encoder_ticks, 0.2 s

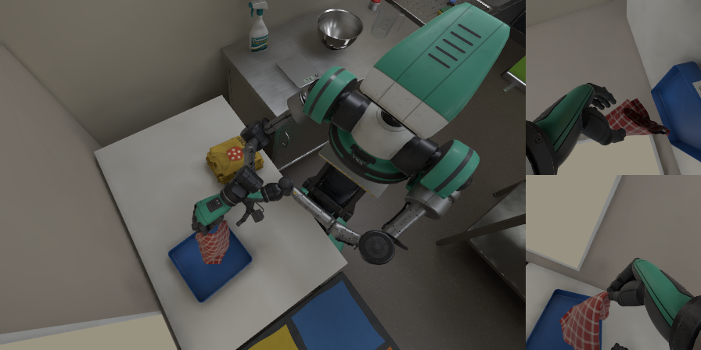R joints 44 29 -27 109 8 -87 52, 597 -201 1136, 38 3 -93, 87 -35 34, 0, tips 9 40 125, 17 49 125, 3 53 127, -13 47 121, -27 49 109. L joints 74 1 -100 92 -10 -64 26, 497 -203 1036, 91 14 -39, -21 96 -16, 55, tips 15 -13 124, 21 -82 125, 4 -83 125, -13 -86 122, -26 -84 111. Torso joints 345. Base. Camera 639 19 1916, -35 -26 -90, -68 74 5
2548,2378,1736,3290,2139,1053,2638,0,9,40,125,17,49,125,3,53,127,-13,47,121,-27,49,109,2887,2061,910,3094,1938,1322,2344,55,15,-13,124,21,-82,125,4,-83,125,-13,-86,122,-26,-84,111,345,0,0,2048

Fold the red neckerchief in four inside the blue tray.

2549,2378,1736,3290,2139,1053,2637,0,18,67,114,19,36,119,5,42,122,-13,46,121,-27,49,109,2896,2065,907,3063,1940,1358,2355,61,15,-9,125,21,-84,125,4,-85,125,-13,-86,122,-27,-87,109,345,0,0,2048
